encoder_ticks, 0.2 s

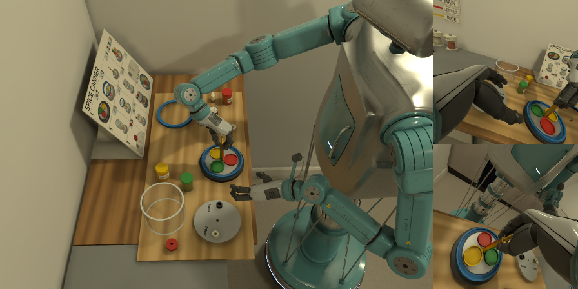R joints 65 9 -66 47 94 -101 -116, 446 -77 126, -3 6 -100, -87 48 6, 8, tips 15 34 125, 24 58 126, 7 57 126. L joints -12 27 -31 131 -16 -47 100, 376 93 152, 41 -71 -57, -86 -50 0, 80, tips 15 0 125, 21 -94 126, 4 -94 125. Torso joints 437. Base. Camera 478 749 1180, -1 -62 -79, -100 3 -1
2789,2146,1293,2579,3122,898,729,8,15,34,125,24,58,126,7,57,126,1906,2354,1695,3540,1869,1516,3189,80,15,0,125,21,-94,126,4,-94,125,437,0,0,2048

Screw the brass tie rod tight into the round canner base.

2789,2146,1293,2581,3121,899,732,0,17,52,120,23,49,124,6,52,123,1906,2354,1696,3540,1869,1516,3189,80,16,0,125,21,-94,126,4,-94,125,437,0,0,2048
